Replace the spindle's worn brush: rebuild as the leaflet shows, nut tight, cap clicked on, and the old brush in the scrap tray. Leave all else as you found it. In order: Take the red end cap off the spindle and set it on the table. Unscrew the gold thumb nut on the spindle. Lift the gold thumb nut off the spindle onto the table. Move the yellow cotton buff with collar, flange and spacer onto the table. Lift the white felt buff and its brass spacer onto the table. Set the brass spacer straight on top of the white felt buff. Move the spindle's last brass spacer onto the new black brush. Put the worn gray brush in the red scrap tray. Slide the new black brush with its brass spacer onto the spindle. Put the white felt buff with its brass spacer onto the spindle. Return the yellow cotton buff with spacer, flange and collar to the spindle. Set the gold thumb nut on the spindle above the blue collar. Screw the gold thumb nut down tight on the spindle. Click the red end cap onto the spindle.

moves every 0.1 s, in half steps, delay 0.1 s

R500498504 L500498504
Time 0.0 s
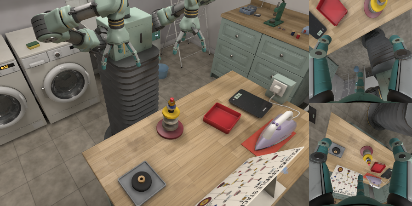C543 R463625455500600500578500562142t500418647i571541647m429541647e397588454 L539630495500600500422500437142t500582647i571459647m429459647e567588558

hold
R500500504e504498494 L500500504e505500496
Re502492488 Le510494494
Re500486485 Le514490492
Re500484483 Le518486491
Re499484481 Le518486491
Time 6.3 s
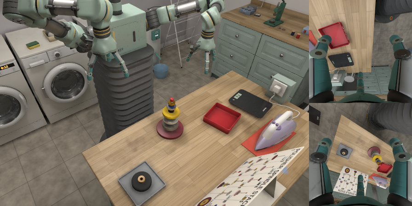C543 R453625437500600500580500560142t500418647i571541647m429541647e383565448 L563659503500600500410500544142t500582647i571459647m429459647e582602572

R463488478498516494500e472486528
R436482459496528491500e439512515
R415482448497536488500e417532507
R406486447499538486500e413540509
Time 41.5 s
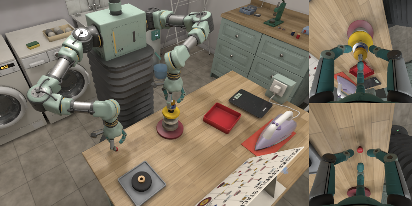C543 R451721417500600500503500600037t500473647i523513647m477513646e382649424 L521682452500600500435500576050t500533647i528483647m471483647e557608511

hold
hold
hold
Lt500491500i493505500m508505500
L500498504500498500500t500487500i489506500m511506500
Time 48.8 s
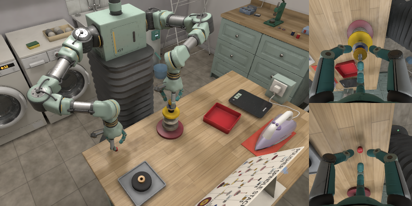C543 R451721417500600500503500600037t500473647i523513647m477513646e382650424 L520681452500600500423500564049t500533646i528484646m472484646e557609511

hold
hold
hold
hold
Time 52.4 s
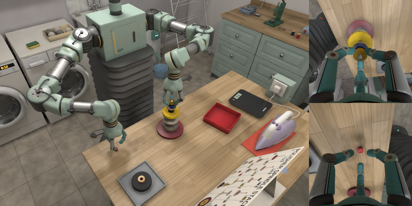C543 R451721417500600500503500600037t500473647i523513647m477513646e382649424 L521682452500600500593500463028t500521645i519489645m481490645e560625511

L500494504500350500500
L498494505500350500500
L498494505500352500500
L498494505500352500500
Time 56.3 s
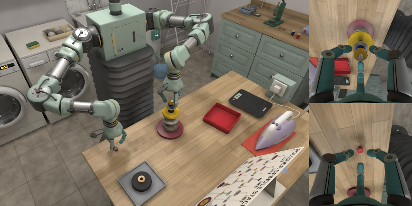C543 R451721417500600500503500600037t500473647i523513647m477513646e382649424 L520681452500600500410500544050t500533646i528484647m471484647e557609511

L501496504500604500500
hold
hold
hold
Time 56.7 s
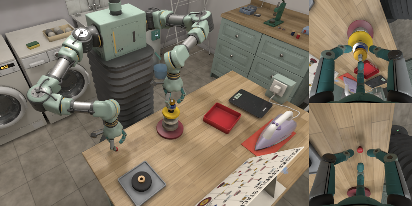C543 R451721417500600500503500600037t500473647i523513647m477513646e382649424 L521681452501600500448500585050t500533646i528484647m471484647e556607511

hold
Lt500496501i496502500m505502500
L499498503500498500500t500489501i489506500m511506500
Lt500488500i489506500m511506500
Lt500495498i495503498m506503498
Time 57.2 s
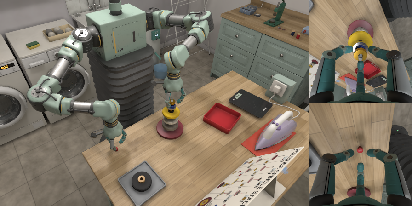C543 R451721417500600500503500600037t500473647i523513647m477513646e382649424 L521681452501600500448500585036t500526647i522487647m478487647e556607511

Lt500487494i485509492m516509492
L500498504498492501500t500479489i475515483m526515483
L500496504498452501500t500473486i469518478m531518478
L500496504498408501500t500472485i467519476m533519476
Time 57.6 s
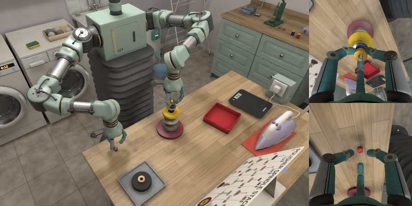C543 R451721417500600500503500600037t500473647i523513647m477513646e382649424 L521682452500600500446500584028t500523646i519489646m481489646e557607511

L499494503500370500500
L499494503500356500500
L501494502500352500500e506526500
L501494502500352500500
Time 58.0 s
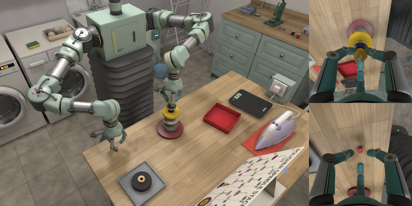C543 R451721417500600500503500600037t500473647i523513647m477513646e382649424 L520682452500600500404500528027t500522646i519489646m481490646e557610511

L501494502500352500500
L501494504500350500500
L501494504500350500500
L501494504499350498500
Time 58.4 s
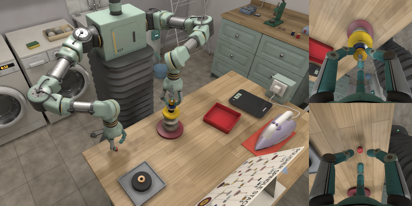C543 R451721417500600500503500600037t500473647i523513647m477513646e382649424 L520682452500600500416500445027t500522646i519489646m481490646e559614511

L501494504499350498500t500474485m532517477
L501494504499350498500
L501494504500352500500
L501494504500352500500e504536499
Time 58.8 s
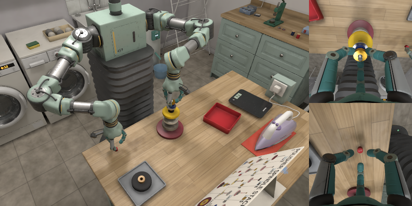C543 R451721417500600500503500600037t500473647i523513647m477513646e382649424 L520681452500600500488500401027t500522646i519489646m481490646e559617511

L501494504500352500500
L500494504500350500500i467520475m533517476
L500494504500350500500
L500494506500350500500
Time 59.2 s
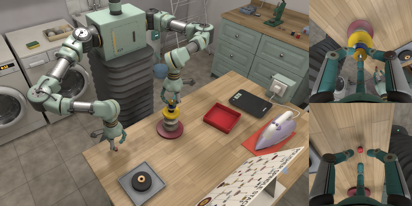C543 R451721417500600500503500600037t500473647i523513647m477513646e382649424 L520681452500600500568500427027t500521645i519489646m482489646e560623511

L500494506500352500500
L500494506500352500500
L500492504500352500500
L498492505500350500500
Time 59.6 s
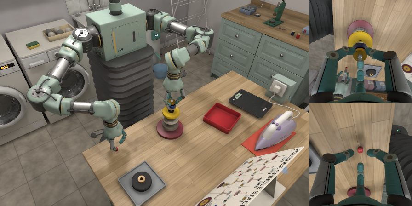C543 R451721417500600500503500600037t500473647i523513647m477513646e382649424 L521681452500600500600500504027t500521645i519489646m482489645e560628511

L500494504500350500500
L499496503500358500500
L499496503500400500500
L499496503500446500500
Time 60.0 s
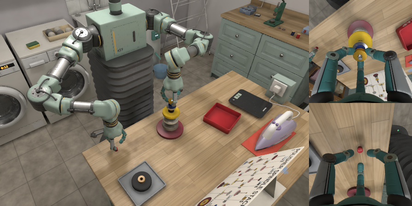C543 R451721417500600500503500600037t500473647i523513647m477513646e382649424 L521680452500600500563500578027t500521645i519489646m482490645e559633510

hold
hold
hold
R515482511500494500500t500496500i503502500m496502500 L500478504
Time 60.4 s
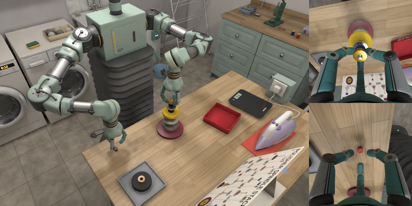C543 R451721417500600500503500600037t500473647i523513647m477513646e382649424 L521680452500600500551500586027t500521645i519489646m482490646e559634510

R533466519500488500500t500488500i511506500m489506500 L500456504500502500500
R560442532500478500500t500480500i517510500m482510500 L504424509500506500500
R579426542498470501500t500476500i522513500m478513500 L512410519500514500500
R593412549498466501500t500474500i524514500m476514500 L534436547500538500500e530458533
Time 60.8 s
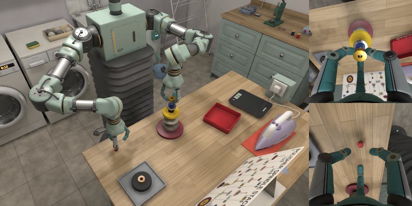C543 R457715420500600500495500600067t500457647i536520647m464520647e389647421 L521673452500600500552500585027t500521645i519488646m482490645e559627510

R598408552500464500500t500477500i522513500m478513500 L557480574500564500500
R599406553500464500500t500485499 L571532592500578500500i467521475m534516476
R601406554500464500500i507504499 L574562593500580500500
R601406553500464500500 L568584589500576500500
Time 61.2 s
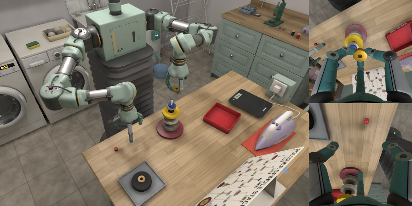C543 R473700428500600500474500597122t500431647i560534647m440534647e406639418 L530670463500600500578500562027t500521645i519489646m482489645e570626523

R598408552500464500500t500499500 L561596583500572500500
R597410550500464500500 L560602580500570500500
R598412552500464500500 L558604580500570500500
R603418554500462500500 L560604580502570499500
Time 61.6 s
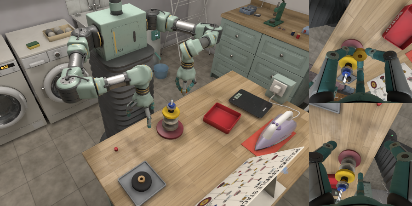C543 R490685437500600500455500589124t500430647i561535647m439535647e425628419 L541687477500600500597500524027t500521645i519489646m482489645e578635539

R606426557500462500500 L560604580502568499500
R612440559500458500500 L560604580500568500500
R609452558500458500500 L559604578500568500500
R593468551502464499500 L552604572500562500500
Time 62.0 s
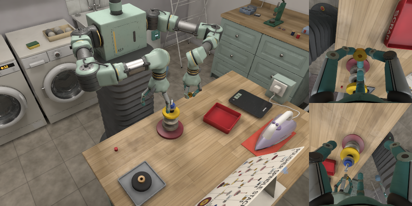C543 R509673446499600500435500576124t500430647i561535647m439535647e445619426 L551705490500600500599500484027t500521645i519489646m482489645e583642555

R571480538501472497500 L543602558500552500500
R539490521 L526594537499534498500
R514494507499492498500 L509582518
L500562504
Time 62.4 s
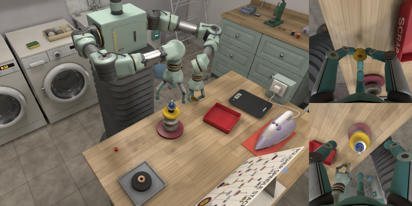C543 R521670452499600500424500565124t500430647i561535647m439535647e454616431 L558723500500600500590500457027t500521645i519489646m482489645e583649563

L496542500
L498522501
hold
hold
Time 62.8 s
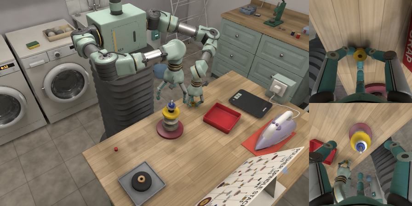C543 R521670452500600500424500565124t500430647i561535647m439535647e454616431 L558730500500600500590500456027t500521645i519489646m482489645e582652563

hold
L496498500500500500500
L496498500
hold
R496498500
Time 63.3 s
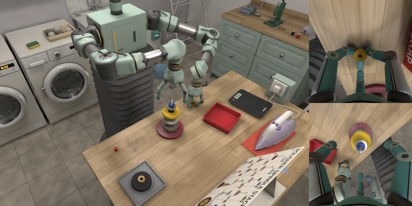C543 R521670452500600500424500565124t500430647i561535647m439535647e454616431 L559730500500600500590500456027t500521645i520489646m482489645e582652563

R493498498
hold
R493498498
hold
Lt501475487i466520475
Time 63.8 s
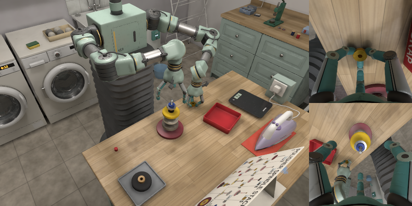C543 R520670452500600500424500565124t500430647i561535647m439535647e454616430 L558730500500600500590500456027t500521645i520489646m482489645e582652563

hold
R496504501t500506500i495497500m504498500 Lt500483492i476514486m523512486
R496524501 Lt500496499i494504498m506503498
R496552501i495497500m504498500 Lt500501500i501500500m499500500
R497588499i495497500m504498500 Lt500502500i502499500m498499500
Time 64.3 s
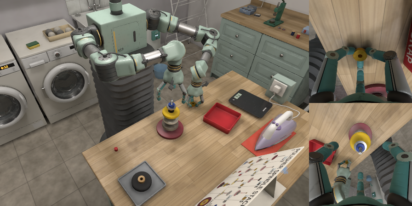C543 R520674452500600500424500565115t500435647i556532646m443533647e454619430 L558730500500600500590500456030t500523646i521488646m481489646e582652563

R497610499t500501500i495497500m504498500 Lt500503500i502499500m498498500
R496612500t500502500i495497500m504497500 Lt500505500i504498500m495497500
R496596501t500503500i495497500m504497500 L498492501t500511500i510494500m490494500
R496568501t500503500i495497500m504497500 L498474501t500513500i512493500m488494500
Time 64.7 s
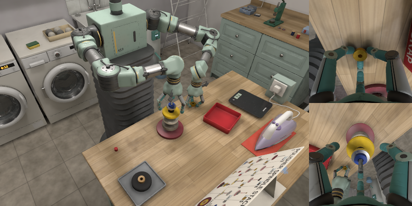C543 R520692452499600500424499565105t500437647i550529646m447530647e454631430 L558730500500600500590500456041t500529646i525486646m476486646e582652563

R496546501t500504500i495497500m504498500 L498454501t500509500
Rt500504500i495497500m504498500 L498442501t500502500i502498500m497498500
R496508501t500504500i495497500m504498500 L496444501m500500501
Rt500504500i495497500m504498500 L496462501i498501501
